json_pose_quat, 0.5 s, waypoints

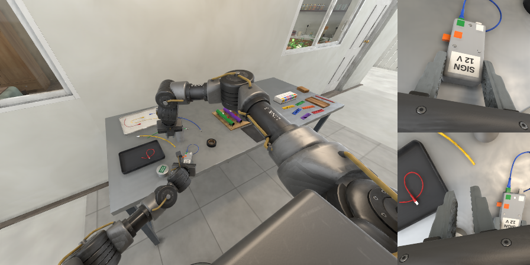R 674 -185 148, 37 -6 -93, -28 -96 -5, 18. L 568 -221 18, 69 -46 -56, -56 -83 0, 43. Camera 123 -42 645, 66 -37 -65, -49 -87 0
{"right": {"position": [0.674, -0.185, 0.148], "rotation": [0.001, 0.971, -0.145, 0.189], "gripper": 0.018}, "left": {"position": [0.568, -0.221, 0.018], "rotation": [0.138, 0.844, -0.259, 0.450], "gripper": 0.043}}

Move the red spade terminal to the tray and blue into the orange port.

{"right": {"position": [0.652, -0.259, 0.055], "rotation": [0.016, 0.955, -0.290, 0.055]}, "left": {"gripper": 0.034}}
